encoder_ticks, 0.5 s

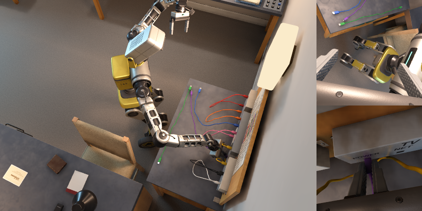R joints 89 82 -109 81 66 -41 46, 487 -607 91, 50 -31 -81, -53 -85 0, 12. L joints 106 43 -56 94 136 -107 14, 336 130 464, -20 -53 -82, -84 -34 43, 110. Torso joints 387. Base. Camera 132 -1011 1823, 0 43 -90, 98 -15 -8
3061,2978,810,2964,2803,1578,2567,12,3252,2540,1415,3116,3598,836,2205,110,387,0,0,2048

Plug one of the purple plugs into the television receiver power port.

3061,2992,814,2985,2785,1583,2584,24,3253,2540,1415,3117,3599,836,2205,110,387,0,0,2048
